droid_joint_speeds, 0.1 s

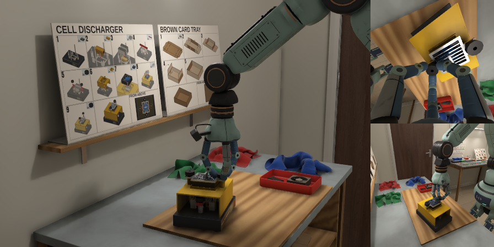R joints -3 25 97 0 50 52, 494 32 136, -1 1 -100, 66 -75 -1, 21, tips 0 -19 146, 16 8 146, -15 10 146. Torso joints 262. Base. Camera -24 1043 495, 52 -83 -20, -85 -53 -1

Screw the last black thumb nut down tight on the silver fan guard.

[0.01, 0.00, 0.01, 0.02, -0.04, 1.25, 0.96, 0.000, 0.000, 0.000, -0.007, 0.000, -0.012, 0.007, -0.013, -0.009, 0.000, 0.000, 0.000, 0.00]
